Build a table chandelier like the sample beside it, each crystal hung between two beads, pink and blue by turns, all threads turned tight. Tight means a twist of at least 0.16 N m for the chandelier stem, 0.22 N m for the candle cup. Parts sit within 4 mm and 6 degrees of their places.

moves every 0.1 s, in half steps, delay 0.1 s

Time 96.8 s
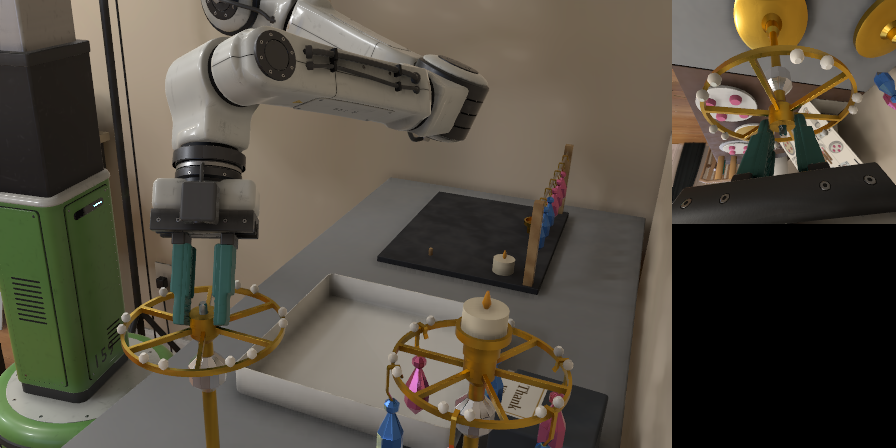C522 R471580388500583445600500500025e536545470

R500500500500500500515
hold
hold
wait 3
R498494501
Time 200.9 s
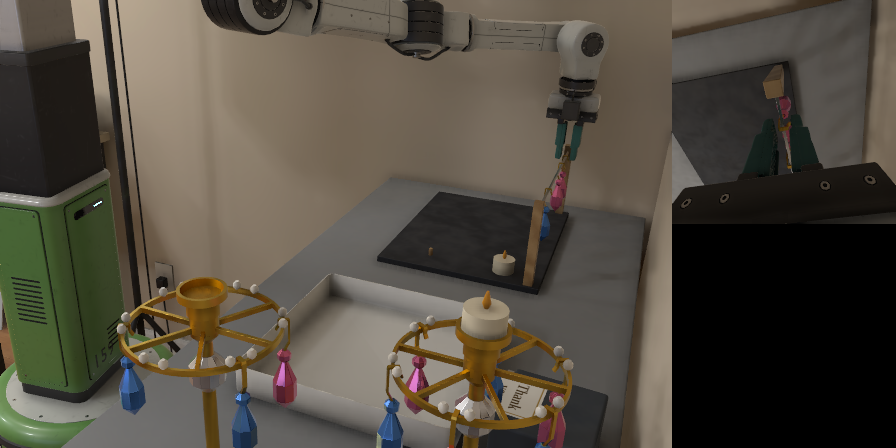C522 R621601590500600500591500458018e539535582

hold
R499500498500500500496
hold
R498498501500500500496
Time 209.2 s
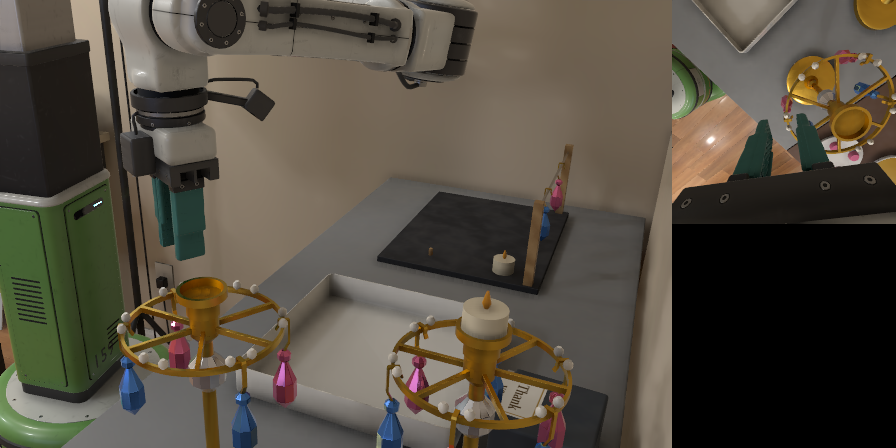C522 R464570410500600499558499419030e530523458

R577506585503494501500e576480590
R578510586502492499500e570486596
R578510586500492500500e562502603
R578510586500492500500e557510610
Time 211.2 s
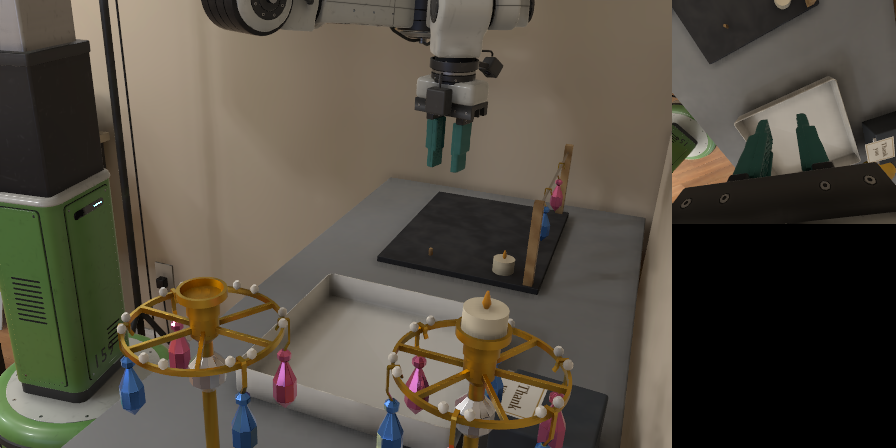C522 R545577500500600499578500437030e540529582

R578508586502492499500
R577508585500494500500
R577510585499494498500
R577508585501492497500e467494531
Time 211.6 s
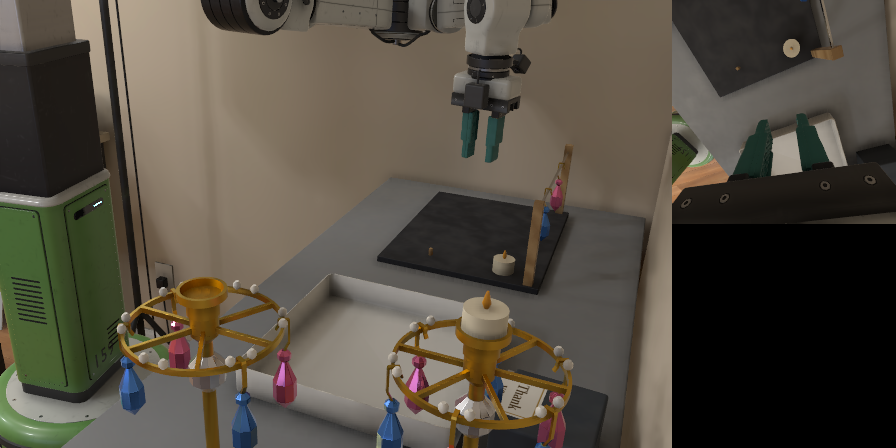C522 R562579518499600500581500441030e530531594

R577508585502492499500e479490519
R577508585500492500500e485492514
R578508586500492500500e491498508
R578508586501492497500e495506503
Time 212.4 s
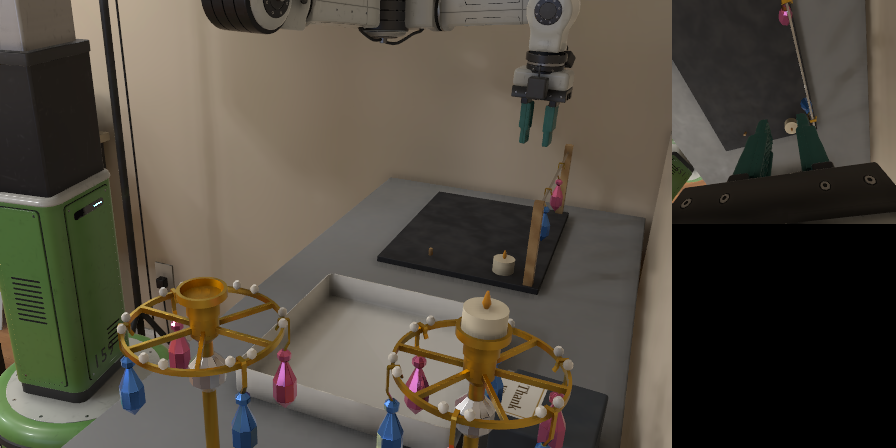C522 R597583557499600500587500451030e526530597

R579510584499492498500e532490475
R576516578501492497500e532504467
R556546560502492499500e528530465
R533574532502494499500
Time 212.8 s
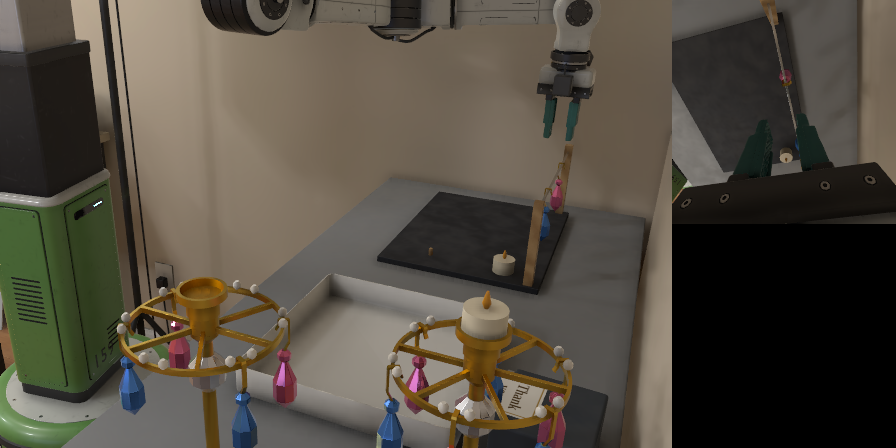C522 R611586573500600499590500456030e531529593

R514560513
hold
hold
hold
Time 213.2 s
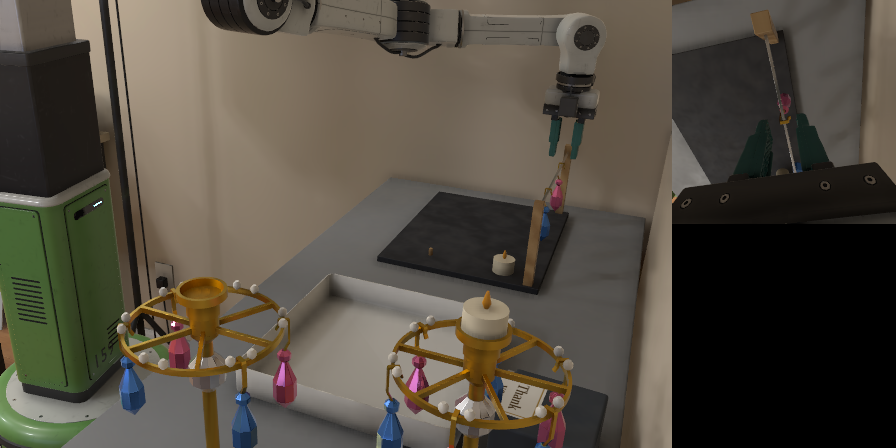C522 R615596578500600500591500458030e533535589

hold
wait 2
R501498497
hold
hold
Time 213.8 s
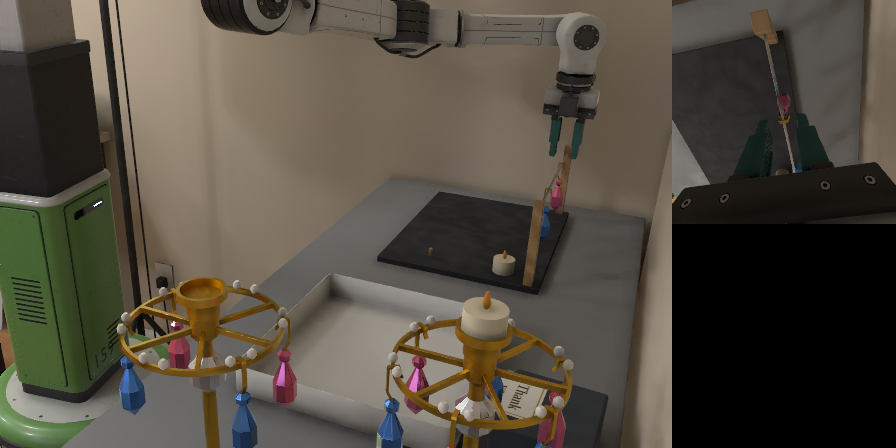C522 R615596578500600500591500458030e533535589

hold
R498506501
R498514501
R498516501498498501500
R497516499
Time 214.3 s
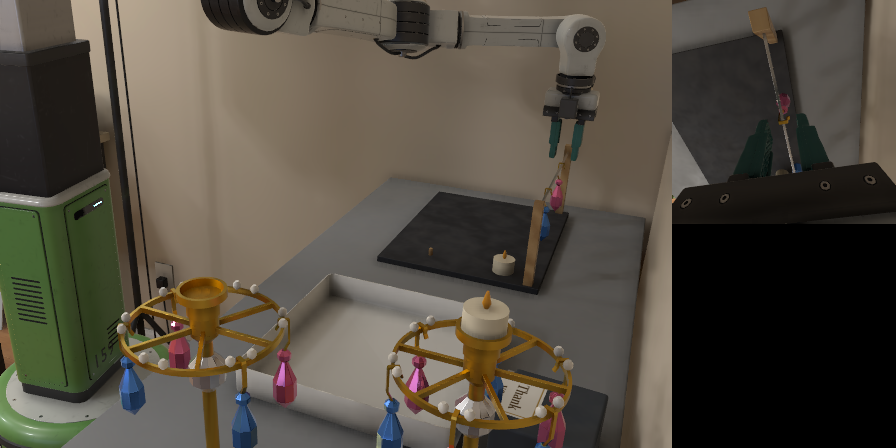C522 R615598577500600500591500458030e533536589

R497516499
R498514501
R500508500
R500502500
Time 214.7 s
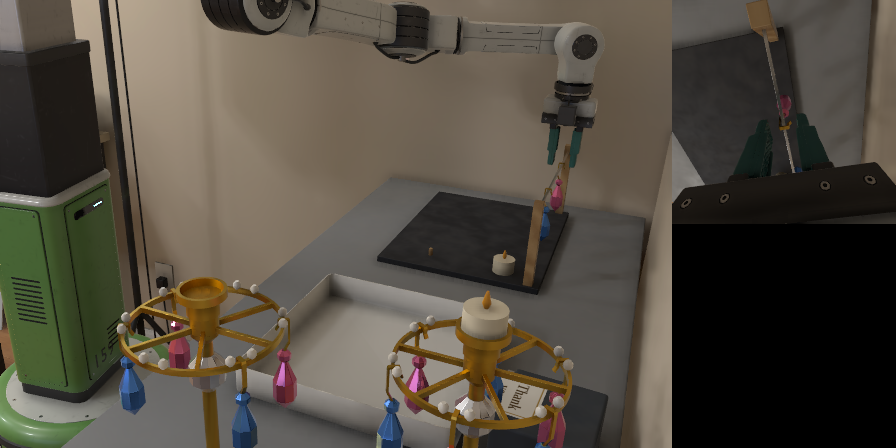C522 R615601578500600499591500459030e533538589

hold
R500498500500500500494
hold
hold
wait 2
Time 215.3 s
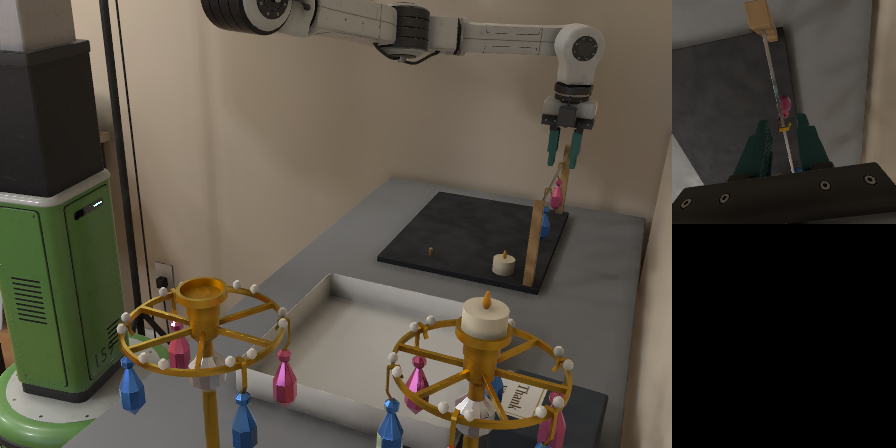C522 R615601577500600499591500459030e533538588

R498500501500500500494
hold
R500500500500500500494
hold
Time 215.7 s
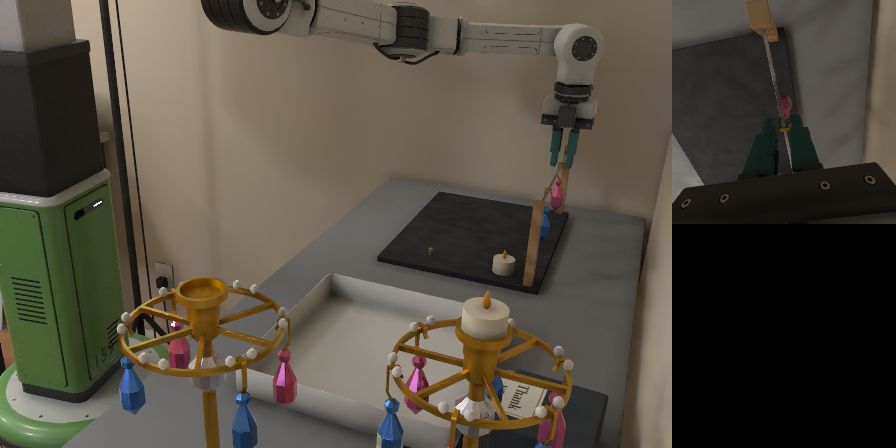C522 R615601578500600499591500459018e533538588

R500498500500500500496
hold
R500498500500500500496
hold
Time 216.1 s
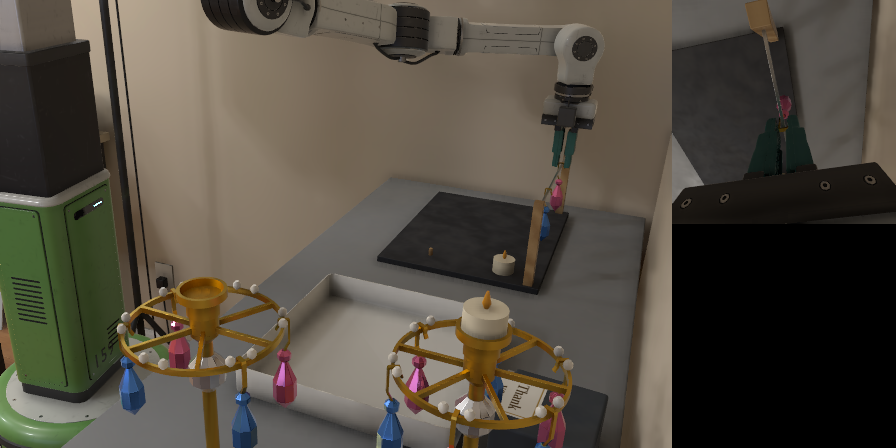C522 R615601578500600499591500459011e533538588

R500492500
R500484500
R500480500
R497482499
hold
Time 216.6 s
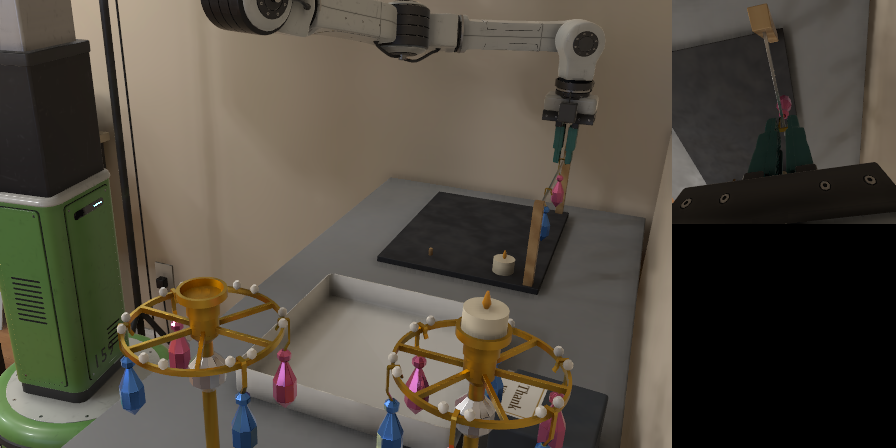C522 R615599578500600499591500459011e533537589

R500496500
hold
hold
R474490511
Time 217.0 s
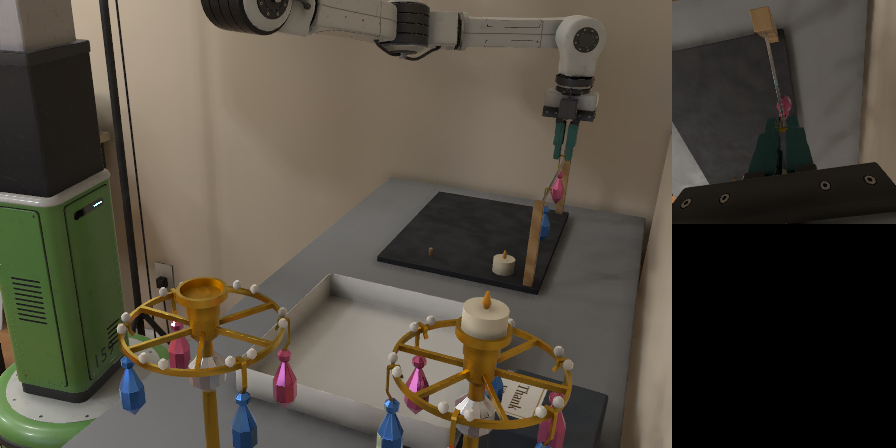C522 R615597578500600499591500459011e533536589

R449478516502500499500
R435474487500494500500e445502548
R433476444500488500500e458500536
R435482413499484503500
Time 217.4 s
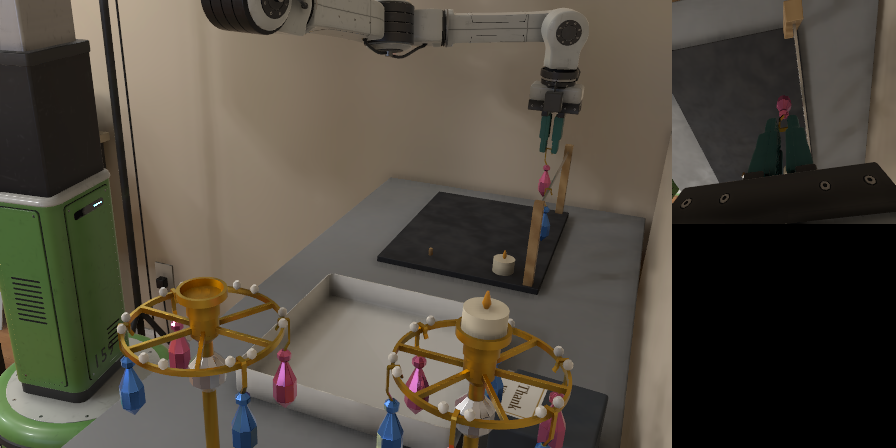C522 R606594578501600500592499460011e525537596

R440486401499482503500
R446492395498482501500
R445492393498480501500
R445492393498480501500e511514487
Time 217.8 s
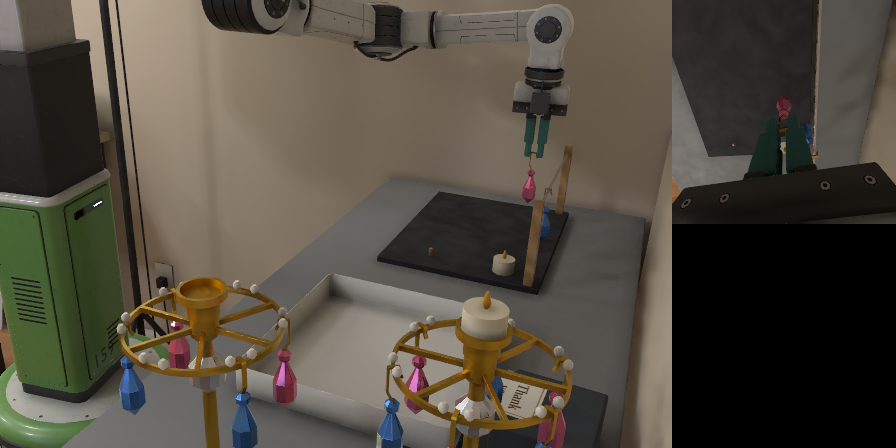C522 R594591559501600500596499472011e522539598

R446492395500482500500e518510483
R444490396501482502500e523506480
R446490395499482503500e533488476
R446490395498482501500e537484472
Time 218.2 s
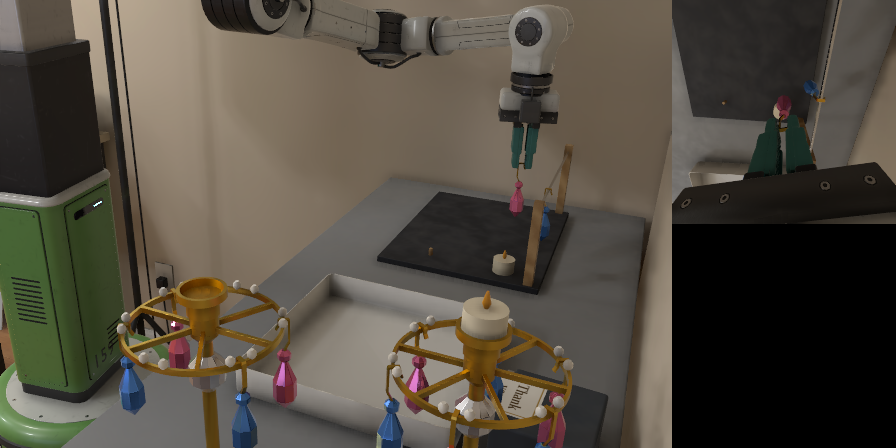C522 R582589537501600500599499485011e525542595

R445492398500480500500e539498463
R444492396500480500500e545490458
R447492397498482501500e549480453
R447492397498482501500e552484442
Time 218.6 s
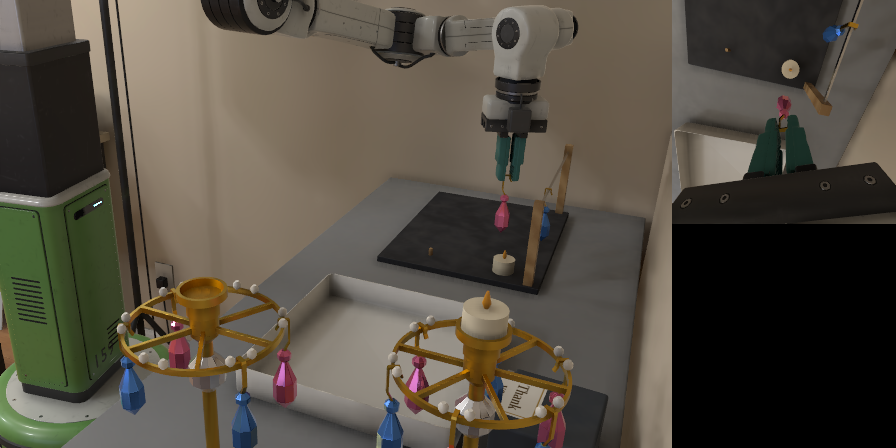C522 R571588515501600500600499499011e533540588

R447492397498480501500
R445490398500480500500
R445490398500482500500e551490417
R447492397500482500500e553470411
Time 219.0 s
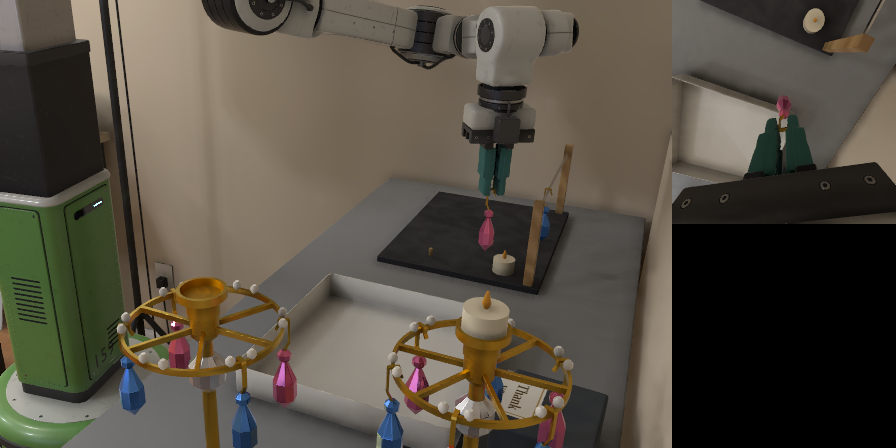C522 R560586493500600500599500513011e544538574

R447492397500482500500e547476403
R445492398498480501500e537496397
R445490398498480501500e530504392
R445492398498480501500e523502385
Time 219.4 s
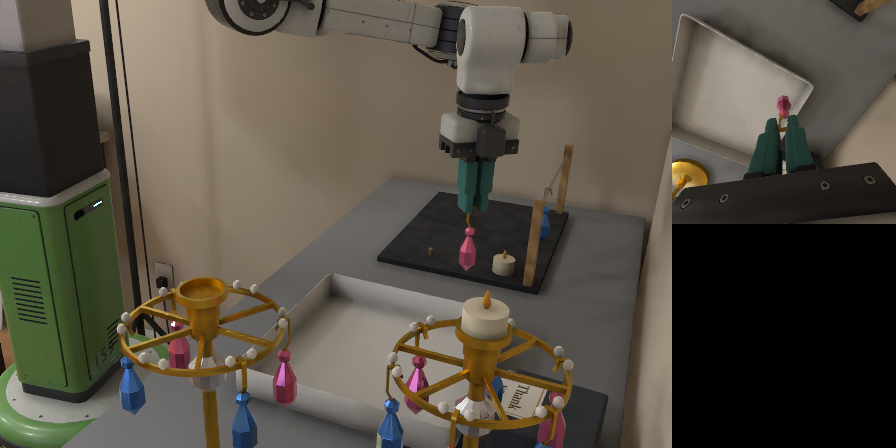C522 R548584471500600500597500526011e554534553

R445492398500482500500e518500383
R445490398500482500500e509496381
R445490398500482500500e502496385
R447492397498482501500e493496386
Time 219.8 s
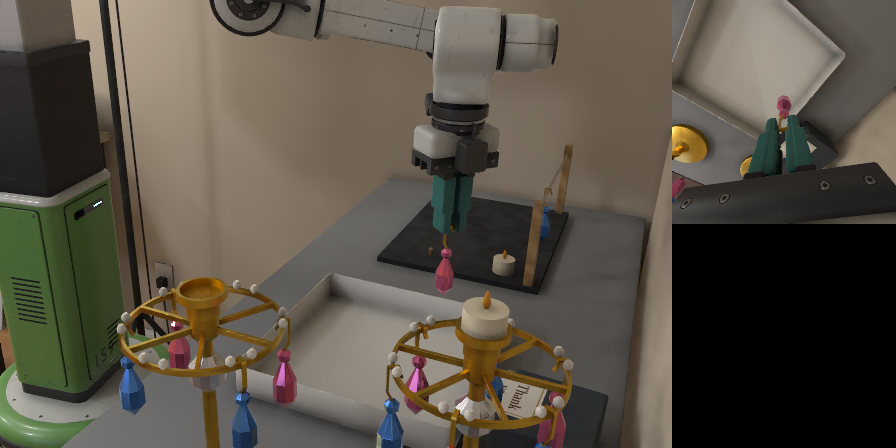C522 R537583450500600500592500539011e558534528

R447492397497482499500
R445490398499480498500
R445492398500482500500
R447492397498482501500e465488393
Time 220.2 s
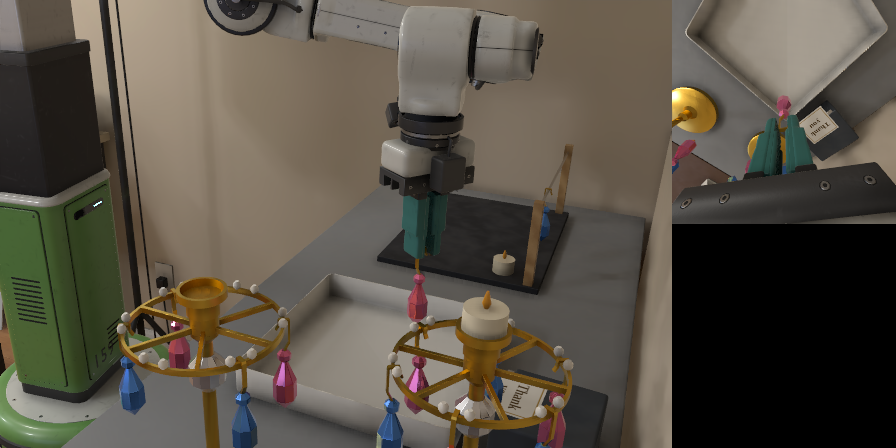C522 R525581428500600500586500552011e555533504

R445492398497482499500e459486399
R445492398499482498500e451484397
R447494397500482500500e444486401
R449494398498480501500e439488408
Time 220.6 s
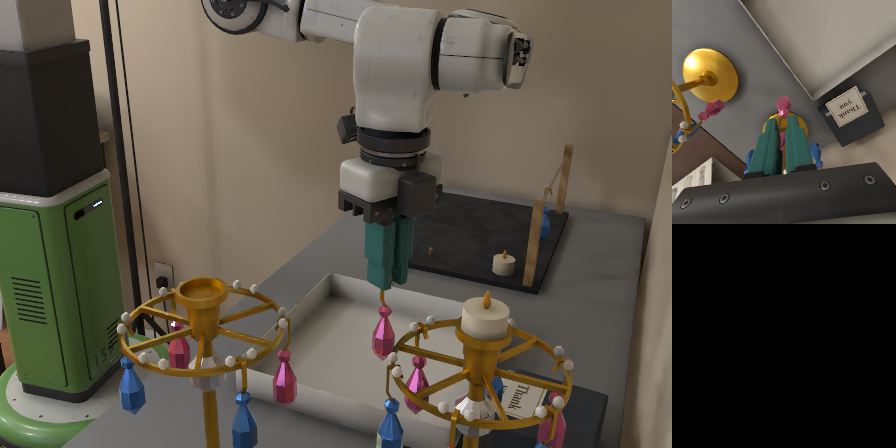C522 R514579406500600500578500562011e547531481

R449492398497480499500e431486410
R448494396499482498500e421486412
R447498397499482498500e412484413
R442498400497480499500e406478418
